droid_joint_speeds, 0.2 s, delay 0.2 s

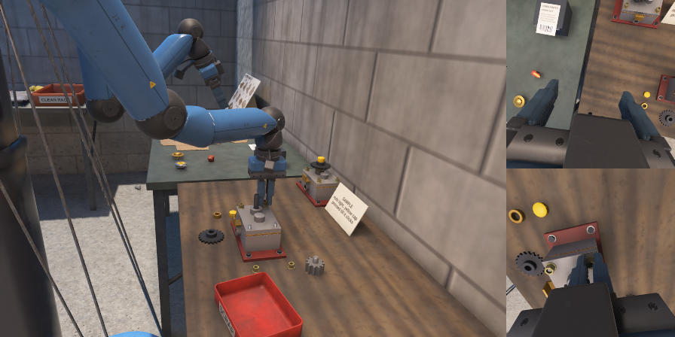R joints -33 24 62 0 -86 -55, 498 56 91, 0 0 -100, 100 -3 0, 12. L joints 23 -5 139 1 -107 -22, 412 351 318, 43 16 -89, 4 -99 -16, 94. Torso joints 823. Base. Camera 257 -781 517, 22 91 -36, 97 -22 4

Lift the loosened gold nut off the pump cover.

[0.01, -0.01, 0.01, 0.00, -0.01, -2.23, 1.00, -0.01, 0.00, 0.00, 0.00, 0.00, 0.00, 0.00, 0.000, 0.000, 0.000, 0.00]
